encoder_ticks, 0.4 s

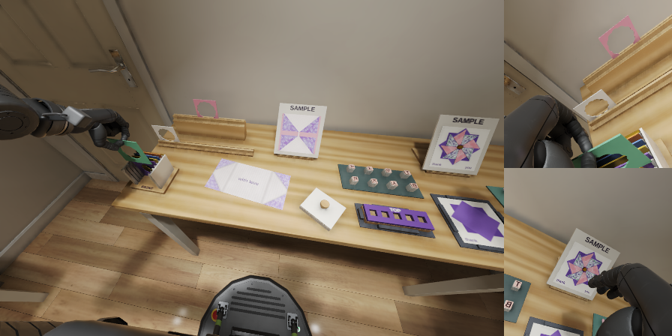R joints 119 89 -79 100 -101 89 -155, 422 -531 267, 0 0 -100, 95 -30 0, 96, tips 15 -12 123, 21 106 124, 4 106 125, -13 107 122, -28 104 102. L joints 94 94 -72 122 76 -65 33, 435 411 180, 12 0 -99, -99 -2 -12, 0, tips 17 -37 106, 19 -50 108, 7 -45 62, -10 -43 56, -22 -42 51. Torso joints 211. Base. Camera 133 10 492, 63 9 -77, 13 -99 -2
3405,3065,1149,3186,902,3064,283,96,15,-12,123,21,106,124,4,106,125,-13,107,122,-28,104,102,3118,3117,1232,3441,2909,1309,2427,0,17,-37,106,19,-50,108,7,-45,62,-10,-43,56,-22,-42,51,211,0,0,2048

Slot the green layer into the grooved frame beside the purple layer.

3405,3065,1149,3186,902,3064,283,96,15,-12,123,21,106,124,4,106,125,-13,107,122,-28,104,102,3069,3136,1189,3459,2851,1390,2457,0,19,-47,100,21,-42,101,7,-45,62,-10,-43,56,-22,-42,51,211,0,0,2048
